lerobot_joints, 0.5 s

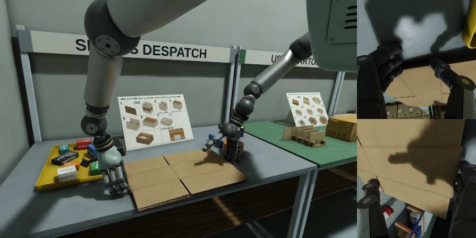R joints 72 49 -121 102 -20 -7 -119, 461 -149 892, 17 47 -87, -28 -82 -50, 126, tips 0 -76 145, 23 75 146, 0 75 146, -23 75 146. L joints 71 22 -122 43 -44 33 -94, 594 235 849, -11 -31 -94, 80 -59 10, 47, tips 0 33 145, 23 -32 147, 0 -32 147, -23 -32 147. Torso joints 925. Base. Camera 17 515 1247, 70 -67 -25, -68 -73 3
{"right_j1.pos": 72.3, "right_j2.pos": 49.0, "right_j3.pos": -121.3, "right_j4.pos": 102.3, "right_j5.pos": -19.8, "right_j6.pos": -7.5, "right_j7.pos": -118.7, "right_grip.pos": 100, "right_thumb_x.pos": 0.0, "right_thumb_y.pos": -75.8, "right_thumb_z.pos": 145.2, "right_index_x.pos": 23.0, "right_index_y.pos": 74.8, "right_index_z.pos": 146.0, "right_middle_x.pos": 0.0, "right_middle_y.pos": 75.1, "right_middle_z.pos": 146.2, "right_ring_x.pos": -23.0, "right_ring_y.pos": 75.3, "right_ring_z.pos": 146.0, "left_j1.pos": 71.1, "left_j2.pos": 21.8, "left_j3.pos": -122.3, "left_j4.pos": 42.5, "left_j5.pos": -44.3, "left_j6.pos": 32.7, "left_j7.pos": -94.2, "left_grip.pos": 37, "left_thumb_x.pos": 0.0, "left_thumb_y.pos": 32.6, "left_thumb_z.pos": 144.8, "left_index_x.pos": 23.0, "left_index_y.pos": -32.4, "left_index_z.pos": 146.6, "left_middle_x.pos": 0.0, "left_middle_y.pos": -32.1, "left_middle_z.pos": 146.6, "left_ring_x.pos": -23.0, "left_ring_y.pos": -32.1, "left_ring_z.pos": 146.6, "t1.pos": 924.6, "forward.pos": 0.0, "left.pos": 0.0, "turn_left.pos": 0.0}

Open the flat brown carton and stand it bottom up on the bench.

{"right_j1.pos": 72.9, "right_j2.pos": 49.6, "right_j3.pos": -120.9, "right_j4.pos": 103.4, "right_j5.pos": -20.0, "right_j6.pos": -7.4, "right_j7.pos": -118.6, "right_grip.pos": 93, "right_thumb_x.pos": 0.0, "right_thumb_y.pos": -75.7, "right_thumb_z.pos": 145.2, "right_index_x.pos": 23.0, "right_index_y.pos": 69.0, "right_index_z.pos": 148.8, "right_middle_x.pos": 0.0, "right_middle_y.pos": 68.1, "right_middle_z.pos": 149.2, "right_ring_x.pos": -23.0, "right_ring_y.pos": 67.1, "right_ring_z.pos": 148.4, "left_j1.pos": 68.6, "left_j2.pos": 19.0, "left_j3.pos": -124.9, "left_j4.pos": 32.1, "left_j5.pos": -42.0, "left_j6.pos": 47.6, "left_j7.pos": -97.3, "left_grip.pos": 40, "left_thumb_x.pos": 0.0, "left_thumb_y.pos": 36.1, "left_thumb_z.pos": 145.6, "left_index_x.pos": 23.0, "left_index_y.pos": -31.9, "left_index_z.pos": 146.9, "left_middle_x.pos": 0.0, "left_middle_y.pos": -32.0, "left_middle_z.pos": 147.3, "left_ring_x.pos": -23.0, "left_ring_y.pos": -31.8, "left_ring_z.pos": 147.2, "t1.pos": 924.6, "forward.pos": 0.0, "left.pos": -0.1, "turn_left.pos": 0.0}
